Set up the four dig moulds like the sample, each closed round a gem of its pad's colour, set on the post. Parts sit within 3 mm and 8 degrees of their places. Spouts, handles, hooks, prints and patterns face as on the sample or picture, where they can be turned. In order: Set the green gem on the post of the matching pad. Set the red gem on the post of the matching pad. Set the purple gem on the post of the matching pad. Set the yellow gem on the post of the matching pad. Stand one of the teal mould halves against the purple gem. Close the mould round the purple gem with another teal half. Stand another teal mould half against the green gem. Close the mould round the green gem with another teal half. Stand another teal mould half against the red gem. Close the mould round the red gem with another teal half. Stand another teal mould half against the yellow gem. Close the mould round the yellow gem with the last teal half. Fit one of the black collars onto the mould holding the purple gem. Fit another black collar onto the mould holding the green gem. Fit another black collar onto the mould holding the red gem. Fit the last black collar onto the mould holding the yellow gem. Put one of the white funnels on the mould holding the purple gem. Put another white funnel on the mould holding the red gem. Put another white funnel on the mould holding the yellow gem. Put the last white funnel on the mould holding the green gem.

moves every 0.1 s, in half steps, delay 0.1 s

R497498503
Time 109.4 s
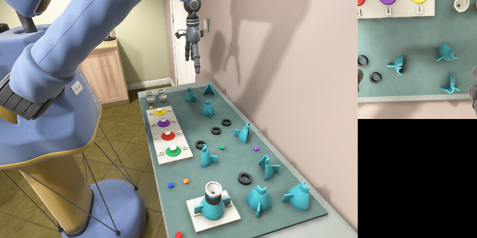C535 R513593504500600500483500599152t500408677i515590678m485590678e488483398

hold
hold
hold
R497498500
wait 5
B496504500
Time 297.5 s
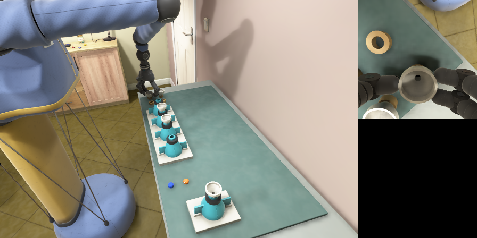C535 R442657544500600500418500558041t500466658i515530661m485529660e485519460

Rt500503500i500498499m500499499
Ri500497499m500498499
R497494500t500505497i500494499m500495499
R497480500
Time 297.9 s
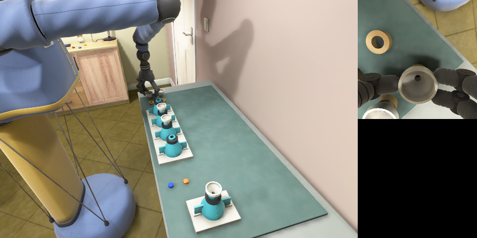C535 R442657544500600500418500558040t500467659i515530660m485529659e485520460

R497460500t500505498i500494499
R497434500e501454490
R500412497t500504499i500495499e501434484
R505402486t500503499i500496499m500498500
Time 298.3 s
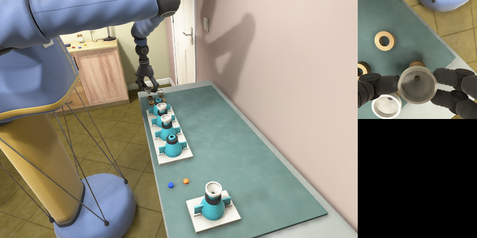C535 R442647544500600500418500558039t500467658i515529660m485527659e485514459

R511404469t500504499
R523418442i500495498
R535436415t500505498m500497499e520450405
R545460396e521462389
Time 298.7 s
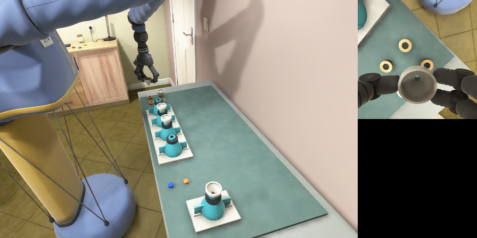C535 R446628535501600501418500558039t500467659i515529660m485527660e487500448

R549480386e521478378
R547496382e518492375
R546500386e512496378
R541504403e507500395
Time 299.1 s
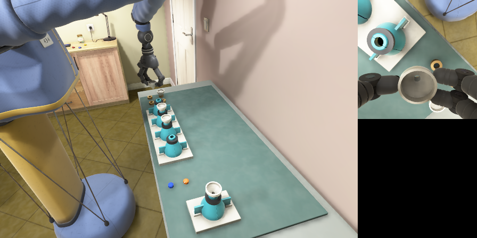C535 R457625511500600501418500558039t500467658i515529660m485527660e491494423

R533506423499500499500e503504417
R522510449e501504448
R511512472e502510466
R504506490
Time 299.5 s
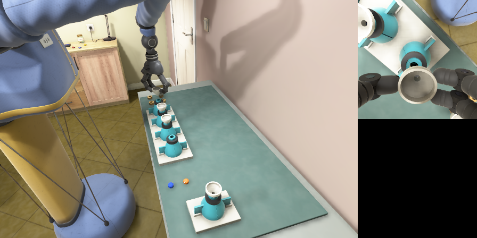C535 R463627496501600501418500558039t500467658i515529660m485527660e492493404

R500502497
hold
hold
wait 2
R497498503
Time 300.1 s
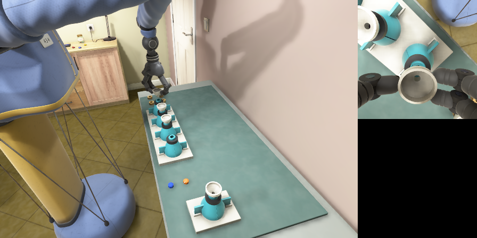C535 R464628494501600500418500558039t500467658i515529660m485527660e492494403

R496496504
hold
R497498503t500504500i500494498m500496499
hold
R499498501
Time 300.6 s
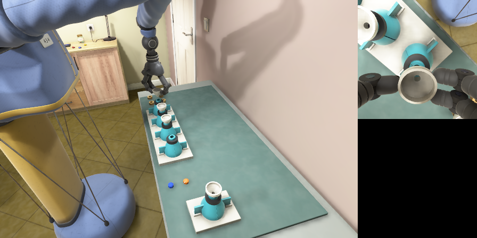C535 R463627495501600500418500558039t500467659i515529660m485527660e492494403

R499502501t500503499i500496498m500498499
R499512501500500503500m500499499
R499520501501500504500
R499522501t500504498m500498499
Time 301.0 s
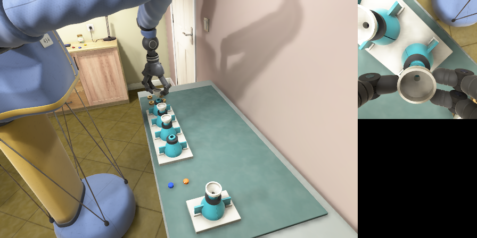C535 R464629495500600500418500558039t500466660i515528660m485527659e493496403

R497520500500500503500t500505498
R497518500i500495498m500497499
R499516501
R497514503
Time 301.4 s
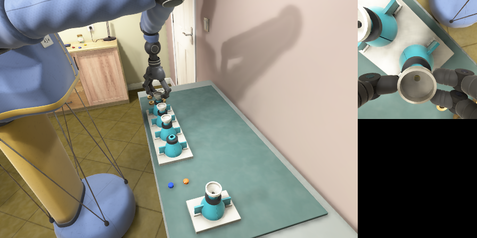C535 R464634495498600501418498558039t500466659i515528660m485527659e493500402

R497510503
Ri500496499
Rt500503499m500498499
Rt500504499
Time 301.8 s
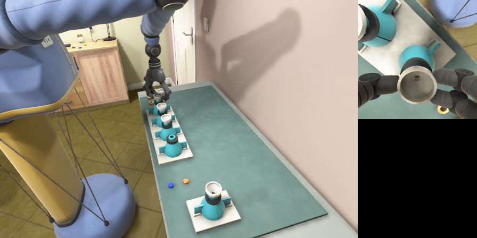C535 R464636495498600501418498558038t500467659i515528659m485527659e494502403

Ri500495498
Rt500502500i500497500m500499500
Rt500500501i500499500m500500501
Rt500498500i500502500m500501500
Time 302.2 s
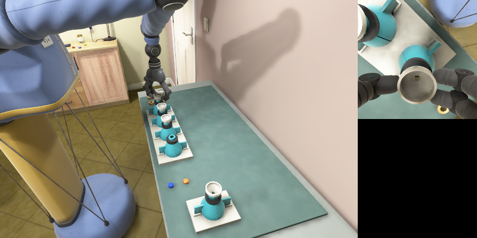C535 R464636495498600501418498558039t500466659i515529660m485527659e494502403

Rt500497500i500503500m500503500
Rt500496501i500504500m500504500
Rt500495504i500506503m500508503
Rt500498502
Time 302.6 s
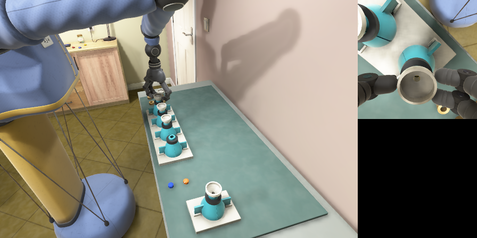C535 R464636495498600501418498558046t500463660i515532660m485530660e494502403

hold
Rm500502501
Rt500501500
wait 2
R497482500
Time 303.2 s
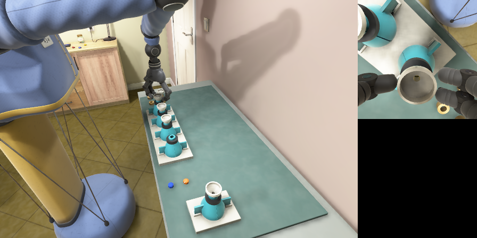C535 R464636495498600501418498558052t500462662i515536663m485536663e494502403

R497464503
R496442516
R495432534
R493438568e492460554
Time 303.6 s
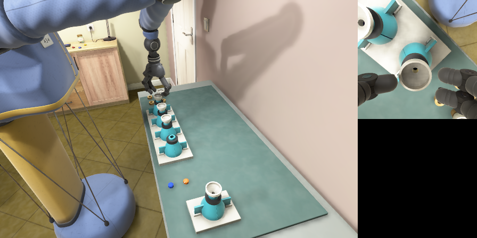C535 R464627497498600501418498558052t500462662i515536663m485536663e493498402

R492460595499500499500e493472585
R492476615e491488608
R489490620499502499500
R491500622500502497500
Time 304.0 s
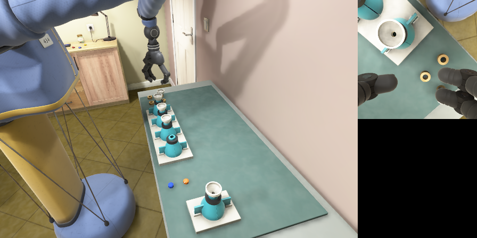C535 R463620517498600500418499558052t500462662i515536663m485536663e491491419

R489510618
R492528606e482528602
R493548593
R494568569
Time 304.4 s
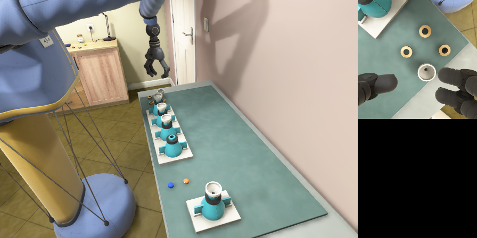C535 R461624541499600499419500559052t500462662i515536663m485536663e488495443

R495580545501500496500
R499580521
R499572504e502546513
R499552499
